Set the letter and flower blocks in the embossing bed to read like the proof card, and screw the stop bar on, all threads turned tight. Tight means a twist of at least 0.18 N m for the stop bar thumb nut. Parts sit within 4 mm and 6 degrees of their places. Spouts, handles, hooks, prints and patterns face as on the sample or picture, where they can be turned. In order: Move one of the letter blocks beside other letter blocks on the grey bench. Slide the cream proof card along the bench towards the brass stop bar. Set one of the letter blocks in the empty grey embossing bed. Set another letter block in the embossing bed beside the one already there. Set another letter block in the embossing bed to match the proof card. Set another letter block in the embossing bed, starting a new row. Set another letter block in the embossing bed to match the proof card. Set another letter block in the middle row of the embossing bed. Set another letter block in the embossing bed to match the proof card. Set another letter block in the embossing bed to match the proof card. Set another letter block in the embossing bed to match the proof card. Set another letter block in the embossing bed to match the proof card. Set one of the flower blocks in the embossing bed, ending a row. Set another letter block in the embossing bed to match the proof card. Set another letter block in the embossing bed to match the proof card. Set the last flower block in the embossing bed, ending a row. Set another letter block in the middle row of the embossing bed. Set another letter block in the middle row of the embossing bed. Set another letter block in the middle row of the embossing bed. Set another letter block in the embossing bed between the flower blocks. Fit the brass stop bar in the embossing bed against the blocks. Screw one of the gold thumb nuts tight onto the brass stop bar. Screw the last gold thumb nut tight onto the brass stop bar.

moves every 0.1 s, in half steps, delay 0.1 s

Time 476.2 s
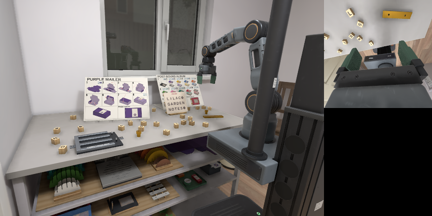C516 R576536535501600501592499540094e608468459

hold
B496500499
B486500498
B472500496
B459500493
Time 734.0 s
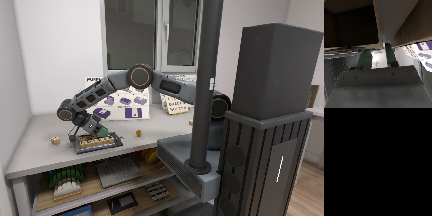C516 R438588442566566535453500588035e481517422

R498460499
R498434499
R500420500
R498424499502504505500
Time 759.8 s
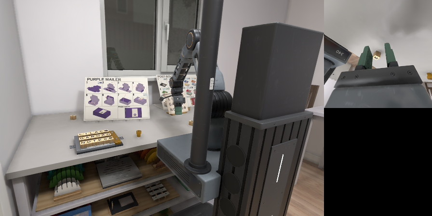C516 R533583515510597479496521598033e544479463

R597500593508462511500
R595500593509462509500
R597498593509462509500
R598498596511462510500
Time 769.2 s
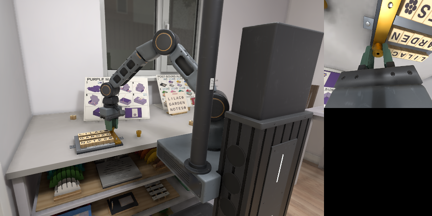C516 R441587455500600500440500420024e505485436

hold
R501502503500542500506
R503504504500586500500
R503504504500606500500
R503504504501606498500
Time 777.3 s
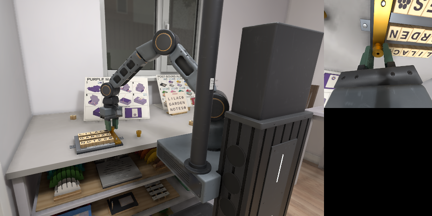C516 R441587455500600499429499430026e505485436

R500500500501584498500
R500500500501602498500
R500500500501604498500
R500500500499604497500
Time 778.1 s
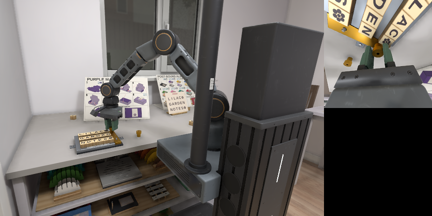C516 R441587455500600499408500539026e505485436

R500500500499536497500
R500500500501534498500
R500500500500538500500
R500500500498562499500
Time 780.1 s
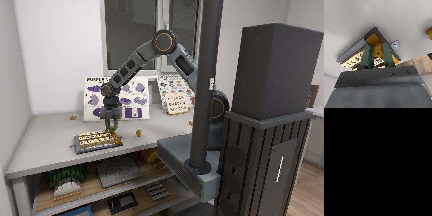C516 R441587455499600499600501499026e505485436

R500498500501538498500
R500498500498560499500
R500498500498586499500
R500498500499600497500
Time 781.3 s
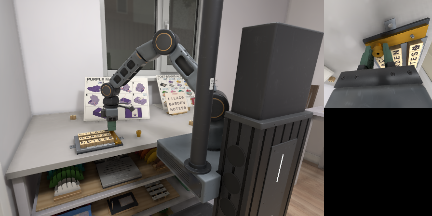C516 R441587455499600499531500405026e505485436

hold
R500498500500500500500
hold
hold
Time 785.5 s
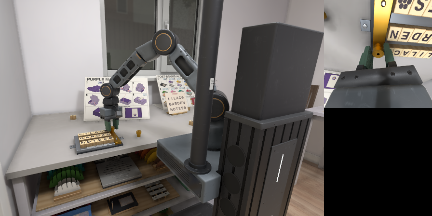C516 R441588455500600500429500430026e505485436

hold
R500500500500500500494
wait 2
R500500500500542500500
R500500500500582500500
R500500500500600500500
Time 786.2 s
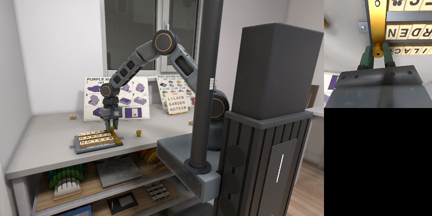C516 R441588455500600500416500445026e505485436

R500500500500604500500
R500498500501604498500
R500498500499604497500
R502498501498604499500
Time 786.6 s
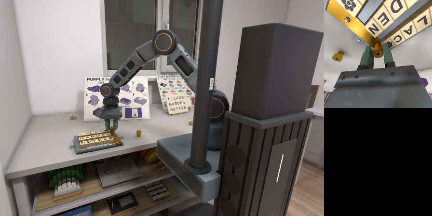C516 R441588455500600500400500507026e505485436

R502498501500598500500
R502498501501576498500
R502498501501550498500
R502498501500538500500
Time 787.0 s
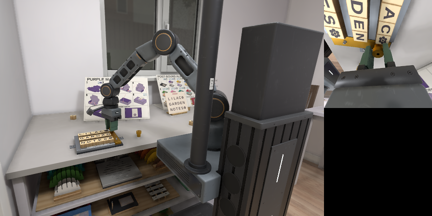C516 R441588455500600500429500570026e505485436

R502498501500534500500
R502498501500534500500
R502498501498538499500
R502498501499562497500
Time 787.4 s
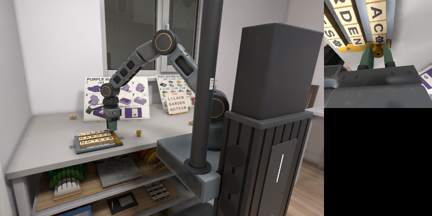C516 R441588455499600500449500586026e505485436

R502498501499586497500
R502498501501600498500
R502498501500602500500
R502498501500604500500
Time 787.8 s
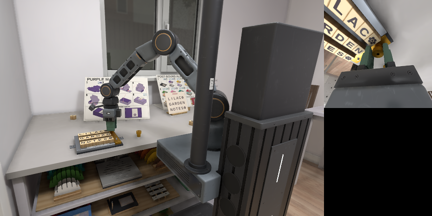C516 R441588455500600500508500600026e505485436

R502498501498604499500
R502498501498604499500
R503498499498604499500
R501498498501602498500
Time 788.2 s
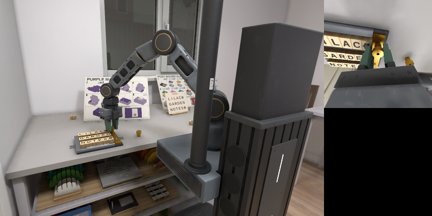C516 R441588455500600500574500567026e505485436

R501498498501604498500
R500498500498602499500
R500498500500602500500
R500498500500602500500
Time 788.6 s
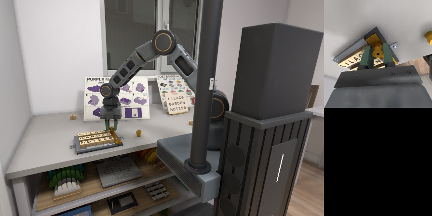C516 R441588455500600500600500499026e504485436

R500498500500598500500
R500498500500576500500
R500498500500552500500
R500498500500538500500
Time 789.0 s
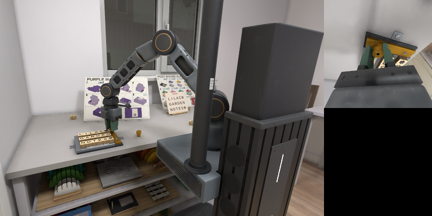C516 R441588455500600500581500441026e505485436

R500498500500534500500
R500498500498534499500
R500498500498538499500
R500498500501560498500
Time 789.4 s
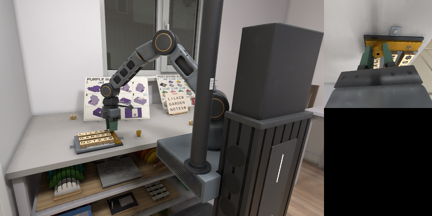C516 R441588455500600500563500422026e505485436

R500498500501580498510
R500498500500558500507
R500498500500524500500
hold
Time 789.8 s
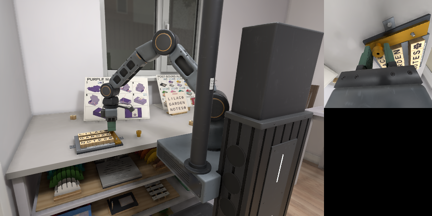C516 R441587455500600500526500403035e505485436

hold
hold
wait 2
R500500500498484499500
R502500501497464501500
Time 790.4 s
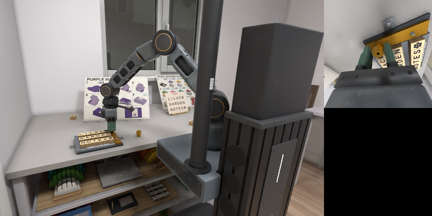C516 R441587455500600500525500403033e505485436

R502500501499434502500
R500500500500408500500
R501500498500394500500
R500500500500392500500
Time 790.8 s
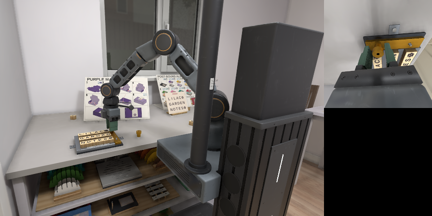C516 R441587455500600499557500418033e504485436

R500500500499392502500
R500500500499394502500
R500500500499392502500
R500500500500390500500
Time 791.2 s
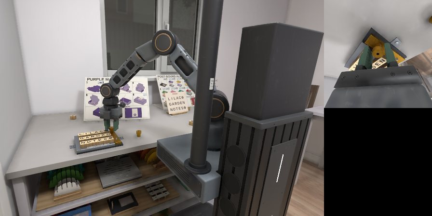C516 R441588455500600499598499481033e504485436

R500500500500392500500
R500500500500392500500
R502498501499392502500
R500500500499392502500
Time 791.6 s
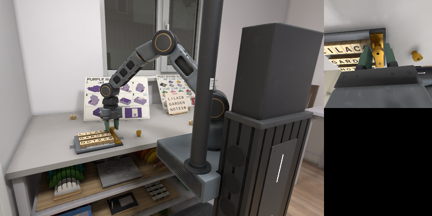C516 R441588455501600500577499564033e504486436

R500500500499392502500
R500500500500390500500
R500500500502392501500
R500500500501390503500
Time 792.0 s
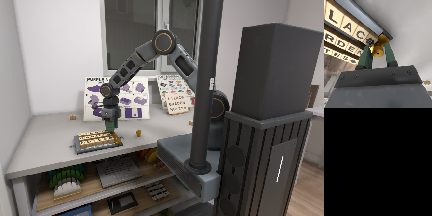C516 R441588455500600500510500600033e504485436

R500500500499392502500
R500500500500394500500
R500500500500392500500
R500500500500392500500
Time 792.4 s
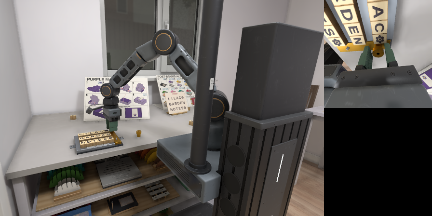C516 R441588455500600500436500577033e505485436

R501500503499390502500
R500500500499392502500
R500500500499392502500
R500500500502392501500
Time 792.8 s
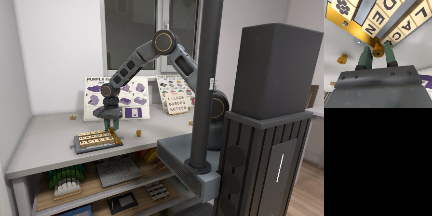C516 R441588455500600499400500510033e505485436

R500500500502392501500
R500498500500398500500
R500500500500434500500
R502500501499474502500
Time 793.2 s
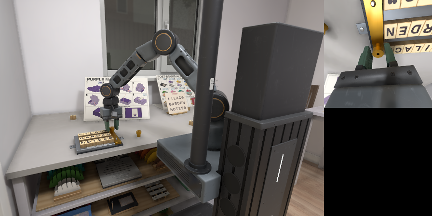C516 R441588455500600500421500438033e505485436

hold
R500498500500500500488
hold
hold
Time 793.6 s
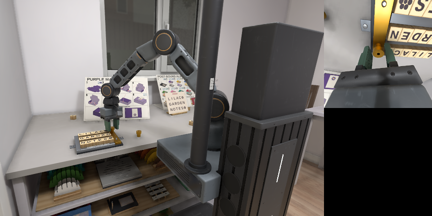C516 R441588455499600500429499429033e505485436

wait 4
R500500500500500500495
hold
hold
R500500500500542500500
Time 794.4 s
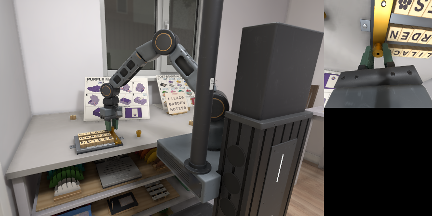C516 R441588455500600500429500429025e505485436

R500500500500584500500
R500500500498602499500
R502500501498602499500
R502500501499604497500
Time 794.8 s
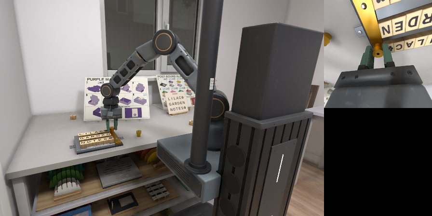C516 R441588455499600499405499470025e505485436

R502500501501604498500
R502500501501602498500
R502500501499602497500
R502500501499604497500
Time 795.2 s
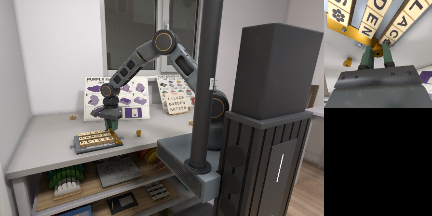C516 R441588455499600500410499543025e505485436

R502500501498604499500
R502500501498604499500
R502500501498604499500
R502500501499604497500
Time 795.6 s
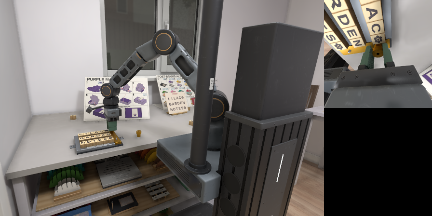C516 R441588455499600500454499589025e505485436

R502500501499602497500
R502500501498604499500
R503500499498604499500
R503500499498602499500
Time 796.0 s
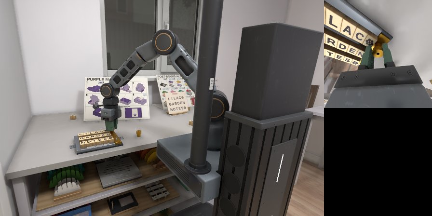C516 R441588455499600500536500593024e505485435

R503500499498604499500
R503500499498604499500
R503500499498604499500
R503500499498602499500
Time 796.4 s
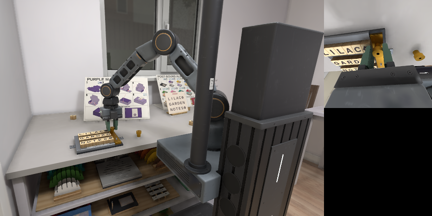C516 R441588455500600500590500544024e505485436

R503500499498604499500
R503500499498604499500
R500500500498604499500
R500500500498604499500
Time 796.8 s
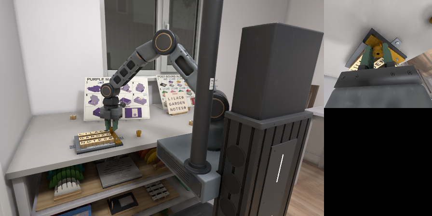C516 R441588455499600500596501471024e505485436

R500500500498602499500
R500500500498604499500
R500500500498596499510
R500500500498564499509
